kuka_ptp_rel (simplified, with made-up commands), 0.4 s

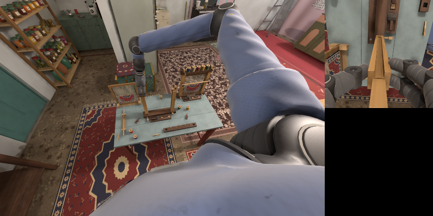R joints 97 34 -109 103 -69 3 -10, 761 -126 362, 1 8 -100, -98 20 0, 27, tips 0 -25 176, 15 24 177, -15 24 178. Torso joints 908. Base. Head -23 53. Camera 126 -35 994, 54 -23 -81, -40 -92 0

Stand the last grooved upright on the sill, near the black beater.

PTP_REL {A1 -0.29, A2 -0.28, A3 -0.14, A4 0.00, A5 0.27, A6 -0.65, A7 -0.33}
GRIP(12.3)
